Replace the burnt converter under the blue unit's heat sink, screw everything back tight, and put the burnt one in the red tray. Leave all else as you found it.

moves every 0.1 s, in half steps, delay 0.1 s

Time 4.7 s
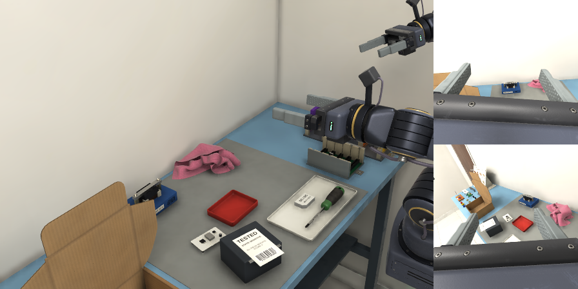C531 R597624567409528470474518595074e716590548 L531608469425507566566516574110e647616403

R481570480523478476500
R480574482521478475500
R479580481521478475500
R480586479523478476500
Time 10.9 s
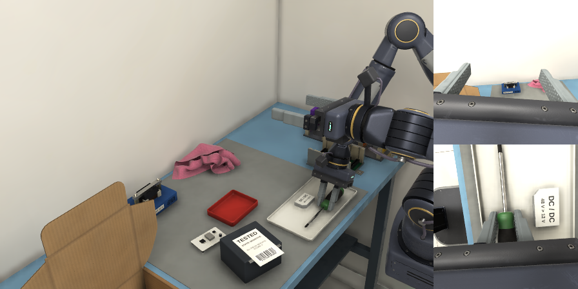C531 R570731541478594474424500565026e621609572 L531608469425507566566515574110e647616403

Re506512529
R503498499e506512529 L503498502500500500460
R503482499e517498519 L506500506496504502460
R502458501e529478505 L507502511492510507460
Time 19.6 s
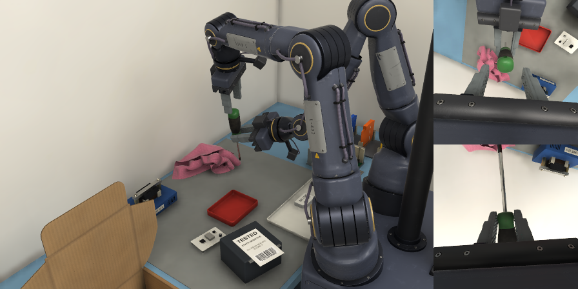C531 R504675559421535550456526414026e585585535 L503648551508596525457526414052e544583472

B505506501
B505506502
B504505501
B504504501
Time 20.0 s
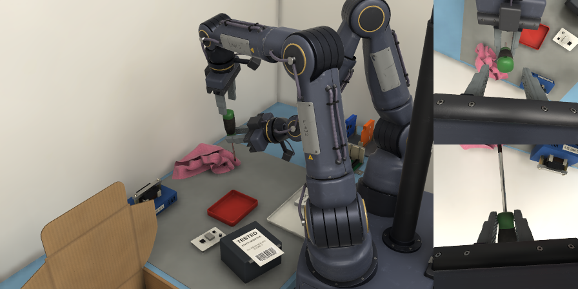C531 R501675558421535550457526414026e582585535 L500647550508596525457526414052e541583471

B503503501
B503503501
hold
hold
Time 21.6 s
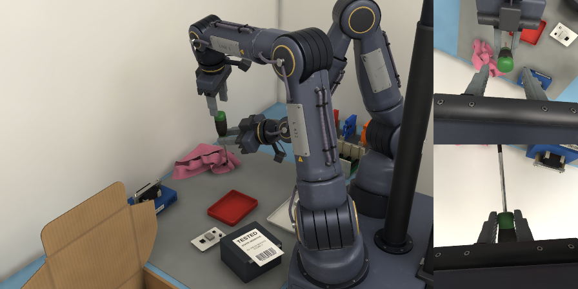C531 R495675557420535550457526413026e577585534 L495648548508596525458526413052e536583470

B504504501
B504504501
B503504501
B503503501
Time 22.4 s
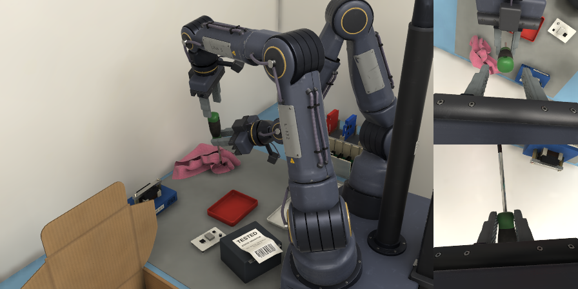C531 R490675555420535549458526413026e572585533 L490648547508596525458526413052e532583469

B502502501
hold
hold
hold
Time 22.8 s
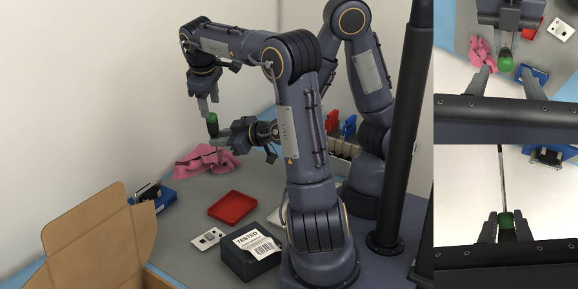C531 R490675555420535549458526413026e572585533 L489648547508596525458526413052e531583469

hold
hold
hold
L502516504
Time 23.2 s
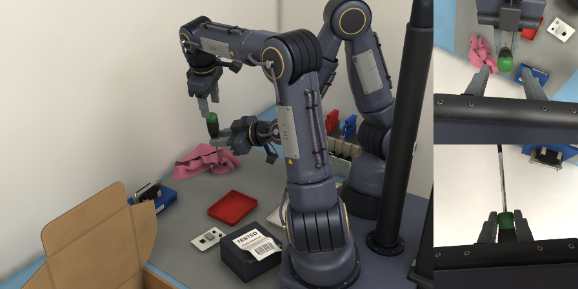C531 R490675555420535549458526413026e572585533 L489648547508596525458526413052e531583469

L504536509
L505558515
L505570519
L506568517
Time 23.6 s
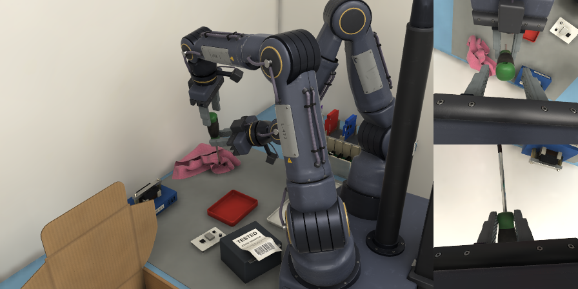C531 R490675555420535549458526413026e572585533 L490659550508596525458526413052e530585473

L505554515
L506540510
L505530507
L503516502
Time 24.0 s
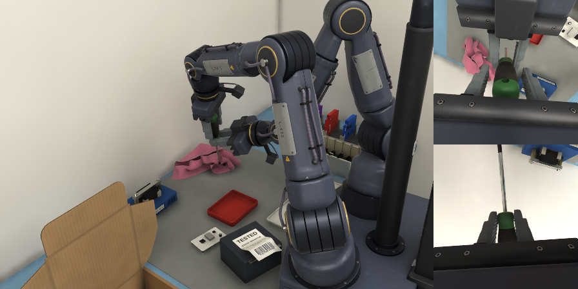C531 R490675555420535549458526413026e572585533 L491669553508596525458526413052e529586477

hold
hold
L503498499502500501460
L503498499500500500460
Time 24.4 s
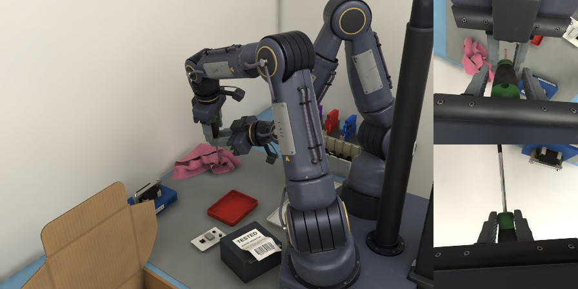C531 R490675555420535549458526413026e572585533 L491670553507596526458526413052e529586477

L503498499500500500460
L500498500500500500460
L501498498500500500465
hold
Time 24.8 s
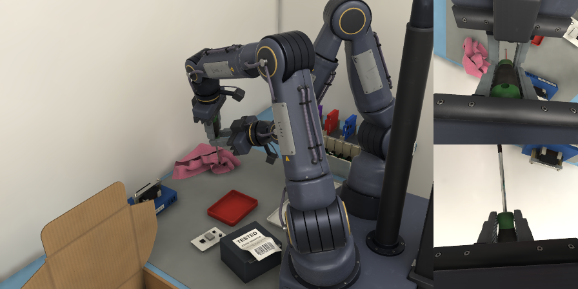C531 R490675555420535549458526413026e572585533 L491669553507596525458526413032e529587478

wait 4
B499498504
B495493512
B493490517
B494492513
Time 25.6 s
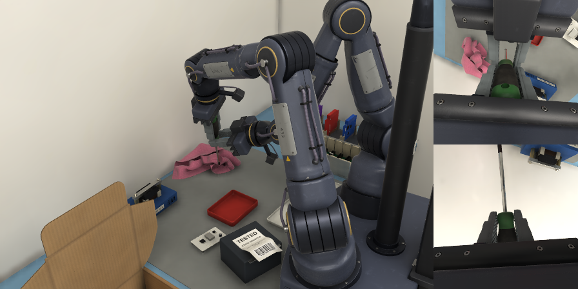C531 R490675554419535547460526412026e573585533 L491670551507596526460526412032e532586477

hold
hold
hold
hold
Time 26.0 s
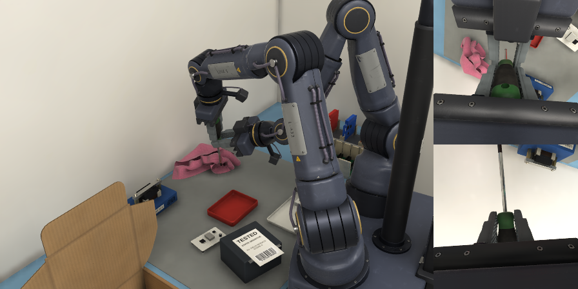C531 R490675553418535546461526411026e573585533 L492670551507596526462526411032e533587477

hold
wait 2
R501498498500500500524
hold
hold
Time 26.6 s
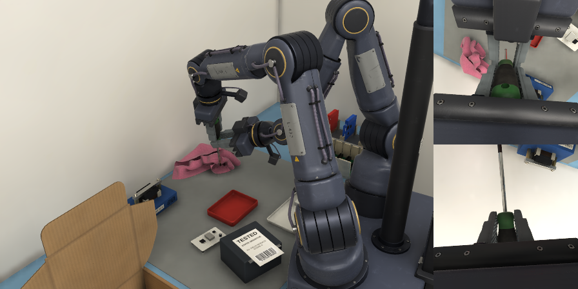C531 R491675553418535546461526412026e573585533 L492669551507596526461526412032e533587477

hold
hold
hold
hold
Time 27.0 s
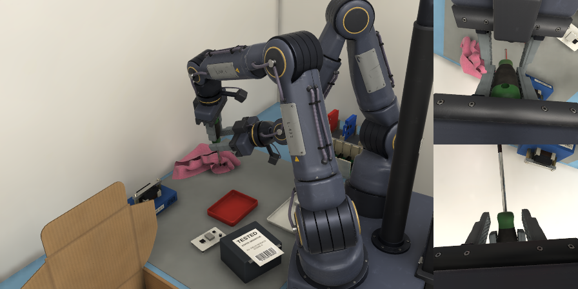C531 R491675553418535546461526412050e573585533 L492669551507596526461526411032e533587477

R517494491
R536486481
R551482479494506499500 L495498501499506502500
R559484485485514498500 L482498503498512503500
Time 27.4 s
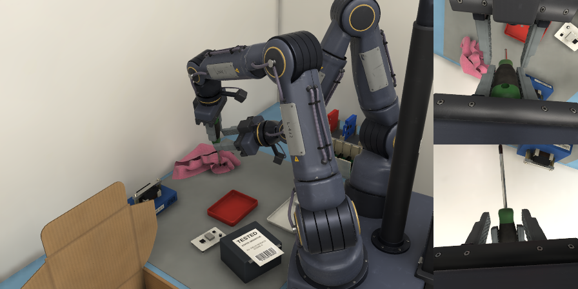C531 R497673550419536547460524412050e579583534 L491669551507597525460526412032e533587477

R549494503476520498500 L461500508494522506500
R530506520473524498500 L446502513493530508500
R515512530471526497500 L435502516492534509500
R509516533470528496500 L435500516492536509500
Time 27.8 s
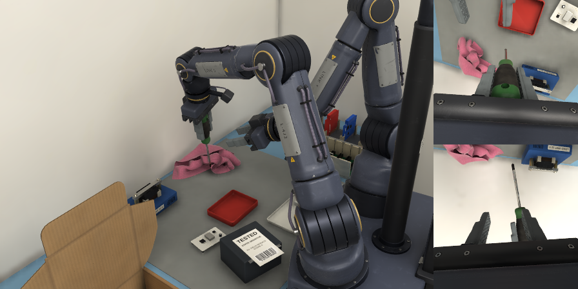C531 R504674553428546552446509416050e587581537 L481670554506598519442519421032e525592484

R509516533470526496500 L436500514492536509500
R509516533470526496500 L435500516492536509500
R507516532470526496500 L435500516494536510500
R505518531470526496500 L435500516494536510500
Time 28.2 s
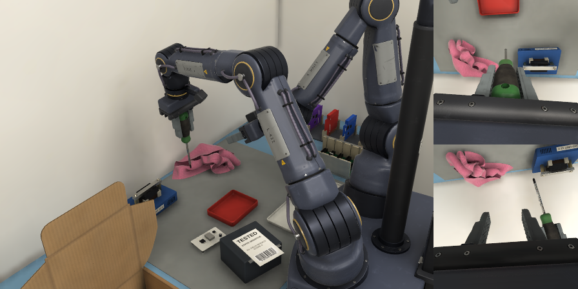C531 R505677560440560552431493428050e589581541 L467670557504599512422510438032e516601492

R505518528471526497500 L434500515491536511500
R506516526472526496500 L435500516491534511500
R504518525471526495500 L441506515492532509500
R503518523470526496500 L446514513495530509500
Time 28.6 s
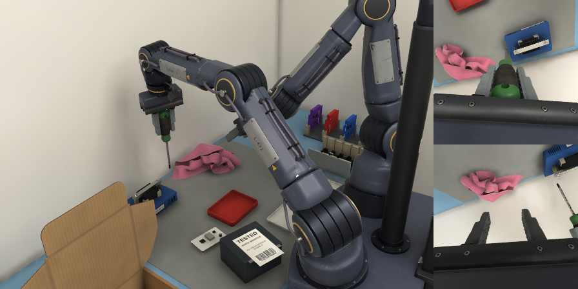C531 R506681567452573548418481446050e588582544 L453671561499600505408501460032e506614499

R501518522471528497500 L460524509496522507500
R501518519471528497500 L479530504498514503500
R500518516470526496500 L493524500498534503500
R498518515470524496500 L501508498498572503500
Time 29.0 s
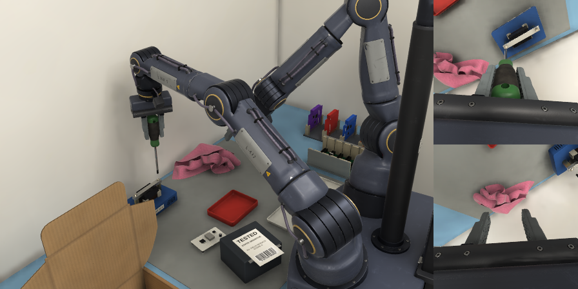C531 R506686571463584540409474469050e586583548 L446677562496600503402497479032e502621502

R497518514471526497500 L504500498496594502500
R495520513471526497500 L502498497496602502500
R496520511470526496500 L499498497496604502500
R496518511470526496500 L501498498497602505500
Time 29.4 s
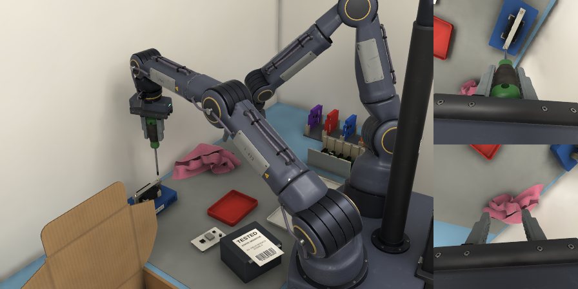C531 R504690574471592527404472493050e582586554 L446677562497600503413496549032e500622501

R492518509471526497500 L503498499497600505500
R492518509470526496500 L504496498495604504500
R493518508470526496500 L502498497496602502500e496508502
R494518510471526497500 L501498498496602502500
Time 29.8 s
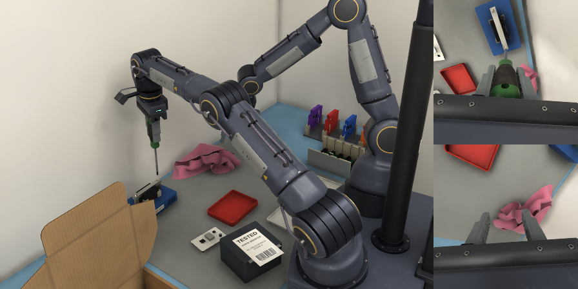C531 R503694577478597511405476518050e578590561 L446677562496600503470496595032e499622501

R492516509471526497500 L503498499498572503500
R491516508471526497500 L502498497499530502500
R492516509471526497500
R492516509471526497500
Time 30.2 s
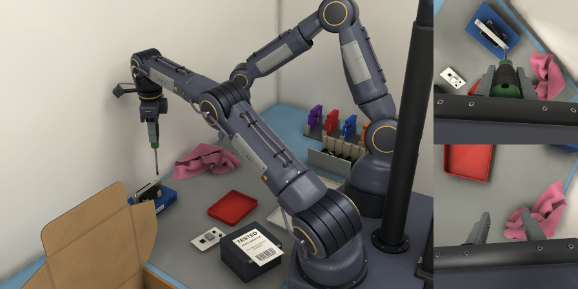C531 R500698579480598494410484540050e575595568 L447677562496600503502497600032e499622500

R492516509469526498500 L502498497500500500500
R491516508471526497500
R492514507474522497500
R494508503480516498500
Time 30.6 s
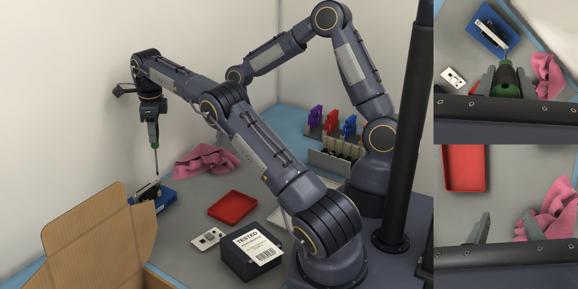C531 R498702581480595477419497558050e572601575 L446677562496600503502497600032e499622500

R496504502488510500500
hold
hold
hold
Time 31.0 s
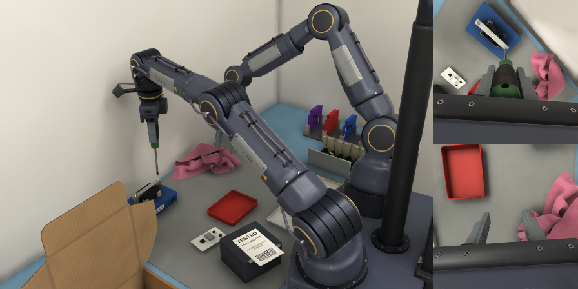C531 R498702582479594473421500562050e571602577 L447677562496600503502497600032e499622500

hold
hold
R502498497
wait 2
L502508497
L500518496
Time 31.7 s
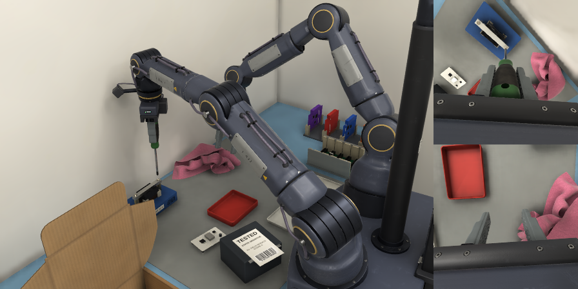C531 R498702582479594473421500562050e572602577 L447678562496600503502497600032e499622500

L500520496
L501514498
L502512497
L502510497500494500500
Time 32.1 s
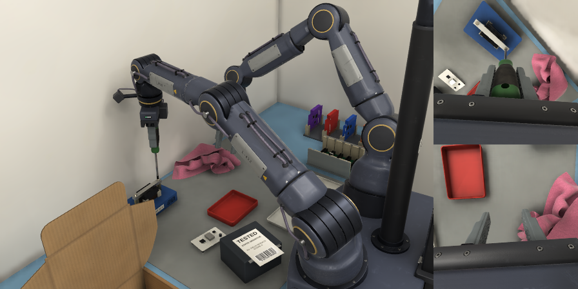C531 R498702582479594473421500562050e572602577 L446681562496600503502497600032e499621500

L502510497503456499500
L502510497504416498500
L502510497503396495500
L501510498503392495500
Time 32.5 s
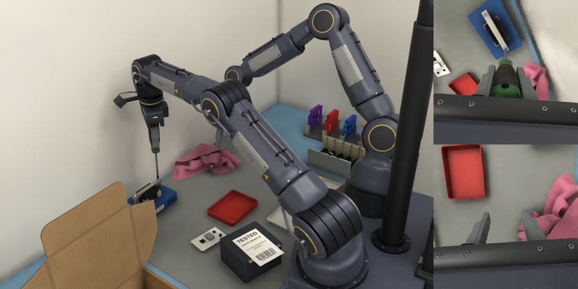C531 R498702582479594473421500562050e571602577 L446681562496600504454495588032e500621500

L501510498503392495500
L504508498504390498500
L504508498504388498500
L502508497505392496500
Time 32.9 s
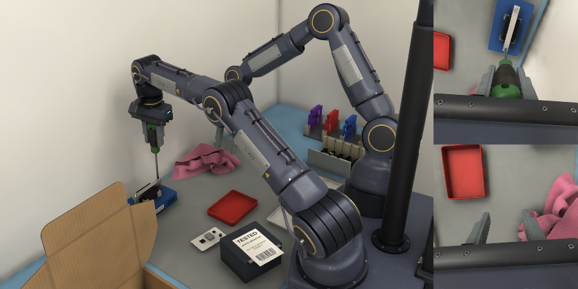C531 R498702582479594473421500562050e571602577 L447681562496600503404495529032e502621502

L501508498505390496500
L501508498505388496500e510508515
L503508499505390496500
L503508499505390496500
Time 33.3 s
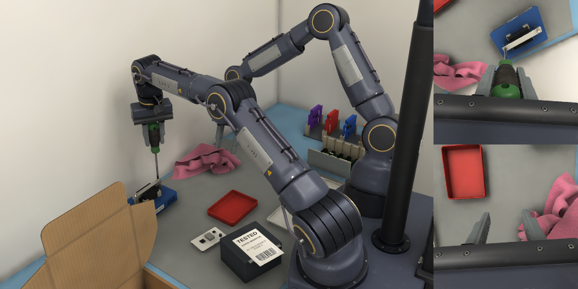C531 R498702582479594473421500562050e571602577 L447681562496600504413498451032e504621503

L503508499504392498500
L501508498505390496500
L501508498505390496500
L501508498505392496500
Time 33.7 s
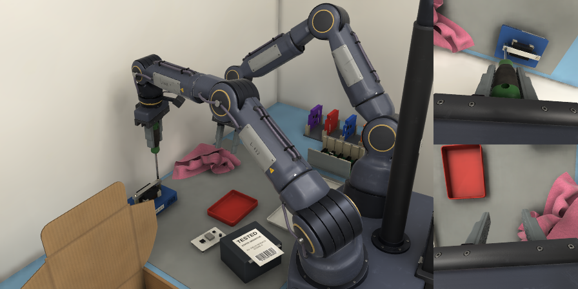C531 R498702582479594473421500562050e571602577 L447681562496600504474502404032e505622505

L501508498504392498500
L501508498505390496500
L501508498505388496500
L501506498505392496500
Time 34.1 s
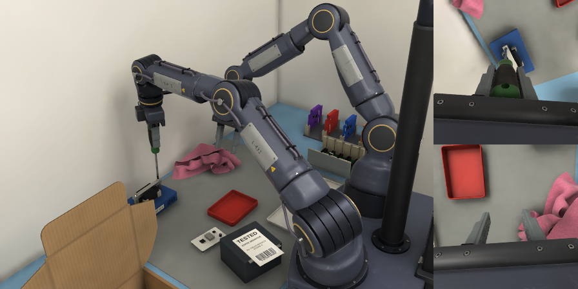C531 R498702582479594473421500562050e571602577 L447681562496600504550505414032e506622506

L501508498502390497500
L501508498502392497500e505516515
L499508497504390498500e506514513
L499508497504398498500e506510510
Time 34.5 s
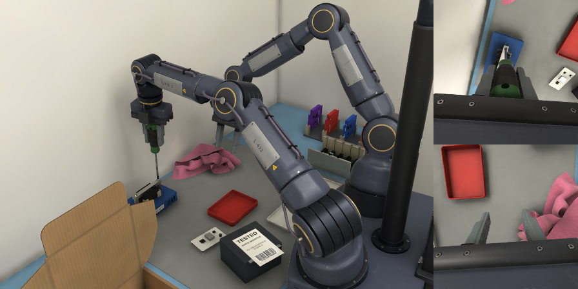C531 R498702582479594473421500562050e571602577 L447681562496600503597504475032e507624508

L501508498501434498500e500512507
L501508498500476500500
L502508497500494500500
L500508496
